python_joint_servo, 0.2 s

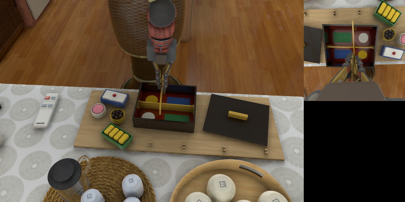R joints 4 20 39 98 -2 20 14, 538 -41 124, 6 -2 -100, -27 -96 0, 2. Torso joints 264. Camera 1172 -175 792, -64 9 -76, 19 98 -4
arm.servo_j([0.075, 0.348, 0.673, 1.717, -0.039, 0.342, 0.240])
arm.gripper.move(0.002)
torso.move(0.264)

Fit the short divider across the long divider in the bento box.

arm.servo_j([0.072, 0.356, 0.680, 1.712, -0.054, 0.335, 0.318])
arm.gripper.move(0.000)
